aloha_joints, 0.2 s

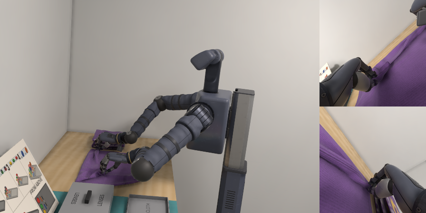R joints 77 26 -116 93 -5 -73 96, 657 -120 833, 58 -28 -77, 82 21 54, 0, tips 13 36 125, 21 49 125, 4 49 126, -12 46 122, -27 49 110. L joints 43 47 -85 125 -23 -87 90, 496 172 834, 51 14 -85, -85 -8 -53, 0, tips 14 -37 124, 23 -51 126, 4 -52 126, -12 -47 122, -28 -49 109. Torso joints 668. Base. Camera -99 1748 1536, 21 -95 -21, -97 -24 9
[0.744, 0.814, -1.492, 2.180, -0.402, -1.516, 1.579, 0.00, 0.014, -0.037, 0.124, 0.023, -0.051, 0.126, 0.004, -0.052, 0.126, -0.012, -0.047, 0.122, -0.028, -0.049, 0.109, 1.352, 0.445, -2.027, 1.616, -0.085, -1.269, 1.671, 0.00, 0.013, 0.036, 0.125, 0.021, 0.049, 0.125, 0.004, 0.049, 0.126, -0.012, 0.046, 0.122, -0.027, 0.049, 0.110, 0.668, 0.000, 0.000, 0.000]

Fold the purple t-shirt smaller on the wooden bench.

[0.744, 0.814, -1.491, 2.180, -0.401, -1.516, 1.579, 0.00, 0.017, -0.053, 0.118, 0.020, -0.043, 0.122, 0.004, -0.049, 0.123, -0.013, -0.050, 0.122, -0.029, -0.052, 0.109, 1.353, 0.444, -2.027, 1.615, -0.084, -1.268, 1.669, 0.00, 0.017, 0.054, 0.118, 0.020, 0.041, 0.122, 0.004, 0.046, 0.123, -0.013, 0.050, 0.122, -0.028, 0.053, 0.110, 0.668, 0.000, 0.000, 0.000]
